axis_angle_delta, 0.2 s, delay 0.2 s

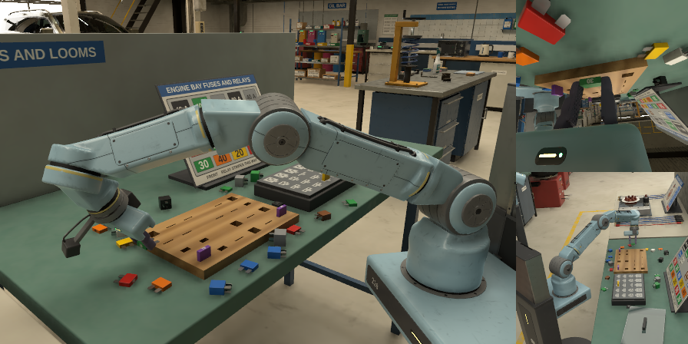R 680 -53 54, -38 -35 -85, 68 -73 0, 28. Base. Camera 576 676 429, -16 -93 -33, -99 17 0

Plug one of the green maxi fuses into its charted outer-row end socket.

position: -3.1 -1.8 3.9; rotation: 0.51 -0.47 0.72 10.6; gripper: 1.9
base: 0.0 0.0 0.0
